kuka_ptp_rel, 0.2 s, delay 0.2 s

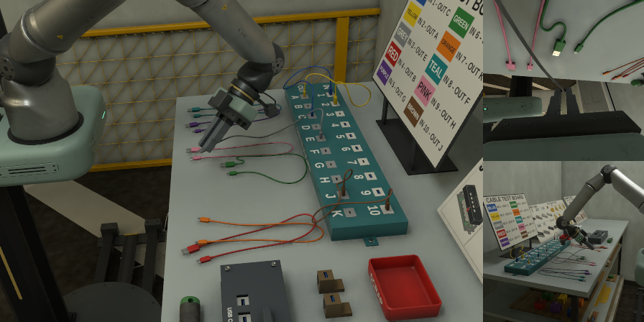R joints 30 51 39 107 -44 89 9, 397 -90 74, -65 -38 -66, 47 -88 5, 10. Torso joints 564. Camera 432 -1041 656, 3 83 -55, 100 -7 -5

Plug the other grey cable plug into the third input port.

PTP_REL {A1 -0.20, A2 -2.87, A3 2.19, A4 -2.66, A5 -0.39, A6 -5.27, A7 3.01}
GRIP(0.0)
